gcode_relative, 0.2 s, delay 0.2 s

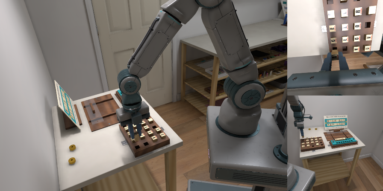R 445 147 94, 0 0 -100, -80 -60 0, 18. Base. Camera 243 714 615, 23 -83 -51, -97 -22 -8

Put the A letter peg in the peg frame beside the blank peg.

G91 G1 X18.8 Y-41.7 Z1.1 A0.0 B0.0 C0.0 S0.0
